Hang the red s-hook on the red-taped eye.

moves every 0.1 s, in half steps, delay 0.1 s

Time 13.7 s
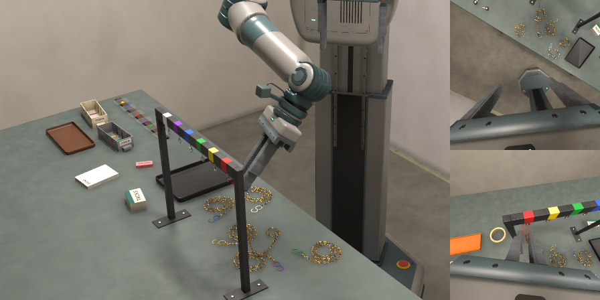C529 R495713597441578479477509597017e502644689 L566672680500600500406500535128e646611654

R497498507
hold
hold
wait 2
R498498504500500500511
hold
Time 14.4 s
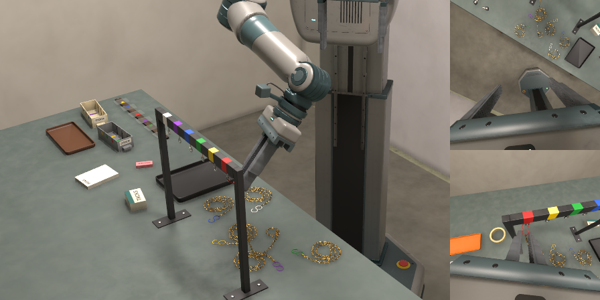C529 R495713597441578479477509597021e501644689 L566672680500600500406500535128e646611654

hold
hold
hold
hold
R506492508
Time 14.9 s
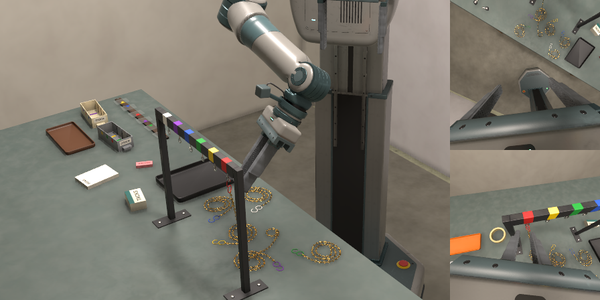C529 R495713597441578479477509597028e501644689 L566672680500600500406500535128e646611654

R517486513
R536472523
R560456535
R579442544
R587436548
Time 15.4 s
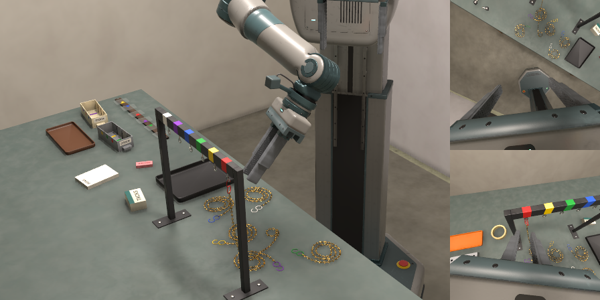C529 R502708600441578478476509597028e501640689 L566672680500600500406500535128e646611654

R578444542500500500540
R558458532500500500540
R534474523502502499540
R515486514502502499540
R503494508502502499540
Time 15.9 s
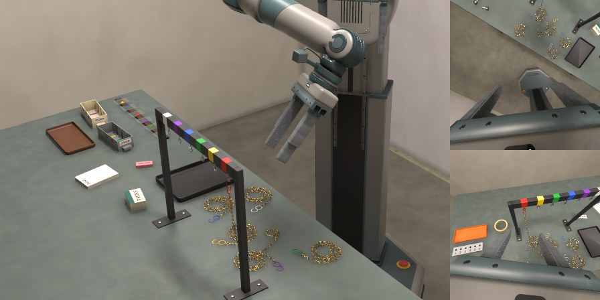C529 R515699607441578479477509597105e504632690 L566672680500600500406500535128e646611654

R501496504500500500523
hold
hold
R498498504
hold
